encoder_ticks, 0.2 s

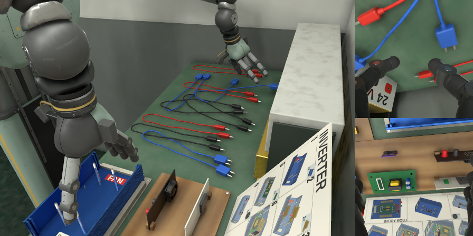R joints 123 50 -124 116 -74 15 62, 474 -281 215, 0 0 -100, 0 100 0, 126, tips 0 -75 145, 23 74 147, 0 74 147, -23 74 147. L joints 48 66 -55 94 -78 -34 73, 541 492 66, 26 24 -94, -81 59 -7, 35, tips 0 27 145, 23 -103 129, 0 -25 146, -23 -102 129. Torso joints 780. Base. Camera 759 -522 567, -38 73 -57, 91 42 -7
3445,2621,638,3373,1204,2216,2754,126,0,-75,145,23,74,147,0,74,147,-23,74,147,2599,2801,1427,3122,1166,1655,2881,35,0,27,145,23,-103,129,0,-25,146,-23,-102,129,780,0,0,2048

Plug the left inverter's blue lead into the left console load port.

3446,2621,639,3373,1203,2216,2754,126,0,-75,145,23,74,147,0,74,147,-23,74,147,2645,2802,1364,3131,1134,1653,3021,35,0,27,145,23,-103,128,0,-25,146,-23,-103,129,779,0,0,2048
